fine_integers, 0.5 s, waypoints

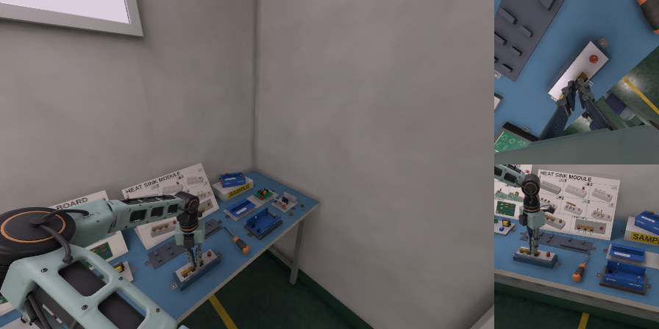R 389 -263 921, 1 0 -100, -79 -61 -1, 8. Base. Camera -33 56 1569, 46 -78 -42, -86 -50 0
38890,-26306,92071,-28180,13788,-53,797,0,0,0

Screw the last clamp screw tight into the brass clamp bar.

38810,-26355,91941,-28155,13958,-21,2295,5,12,0
